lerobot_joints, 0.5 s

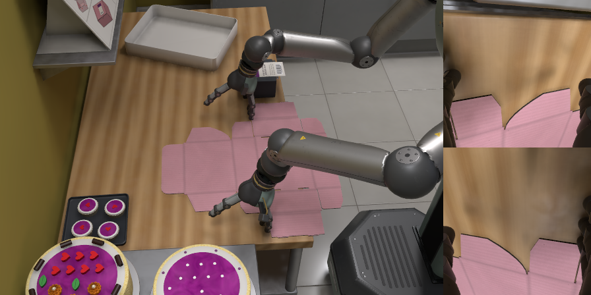R joints 26 4 1 80 -44 -84 -138, 666 -214 862, 35 1 -94, -94 -1 -35, 126, tips 0 -76 145, 23 72 147, 0 71 148, -23 73 147. L joints 76 36 -97 79 -56 -22 -51, 664 223 863, 36 0 -93, 93 1 36, 125, tips 0 75 145, 23 -77 145, 0 -67 149, -23 -78 145. Torso joints 805. Base. Camera 736 1036 1992, -2 -69 -73, -100 5 -2
{"right_j1.pos": 25.7, "right_j2.pos": 3.7, "right_j3.pos": 1.1, "right_j4.pos": 80.3, "right_j5.pos": -44.4, "right_j6.pos": -84.0, "right_j7.pos": -137.9, "right_grip.pos": 100, "right_thumb_x.pos": 0.0, "right_thumb_y.pos": -75.9, "right_thumb_z.pos": 144.6, "right_index_x.pos": 23.0, "right_index_y.pos": 72.1, "right_index_z.pos": 147.3, "right_middle_x.pos": 0.0, "right_middle_y.pos": 71.5, "right_middle_z.pos": 147.6, "right_ring_x.pos": -23.0, "right_ring_y.pos": 73.3, "right_ring_z.pos": 147.2, "left_j1.pos": 75.9, "left_j2.pos": 35.8, "left_j3.pos": -97.2, "left_j4.pos": 79.3, "left_j5.pos": -56.2, "left_j6.pos": -22.4, "left_j7.pos": -51.0, "left_grip.pos": 99, "left_thumb_x.pos": 0.0, "left_thumb_y.pos": 75.5, "left_thumb_z.pos": 145.2, "left_index_x.pos": 23.0, "left_index_y.pos": -77.0, "left_index_z.pos": 145.4, "left_middle_x.pos": 0.0, "left_middle_y.pos": -66.8, "left_middle_z.pos": 149.1, "left_ring_x.pos": -23.0, "left_ring_y.pos": -77.7, "left_ring_z.pos": 145.2, "t1.pos": 804.8, "forward.pos": 0.0, "left.pos": 0.0, "turn_left.pos": 0.0}

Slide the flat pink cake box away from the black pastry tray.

{"right_j1.pos": 25.5, "right_j2.pos": 3.5, "right_j3.pos": 1.4, "right_j4.pos": 79.5, "right_j5.pos": -45.9, "right_j6.pos": -83.2, "right_j7.pos": -139.0, "right_grip.pos": 100, "right_thumb_x.pos": 0.0, "right_thumb_y.pos": -76.1, "right_thumb_z.pos": 144.7, "right_index_x.pos": 23.0, "right_index_y.pos": 76.0, "right_index_z.pos": 146.1, "right_middle_x.pos": 0.0, "right_middle_y.pos": 78.6, "right_middle_z.pos": 144.9, "right_ring_x.pos": -23.0, "right_ring_y.pos": 74.6, "right_ring_z.pos": 146.7, "left_j1.pos": 74.7, "left_j2.pos": 37.6, "left_j3.pos": -97.0, "left_j4.pos": 82.9, "left_j5.pos": -57.3, "left_j6.pos": -24.4, "left_j7.pos": -47.4, "left_grip.pos": 100, "left_thumb_x.pos": 0.0, "left_thumb_y.pos": 75.3, "left_thumb_z.pos": 145.5, "left_index_x.pos": 23.0, "left_index_y.pos": -73.8, "left_index_z.pos": 146.9, "left_middle_x.pos": 0.0, "left_middle_y.pos": -83.6, "left_middle_z.pos": 142.7, "left_ring_x.pos": -23.0, "left_ring_y.pos": -73.5, "left_ring_z.pos": 146.5, "t1.pos": 803.9, "forward.pos": 0.0, "left.pos": 0.1, "turn_left.pos": 0.0}
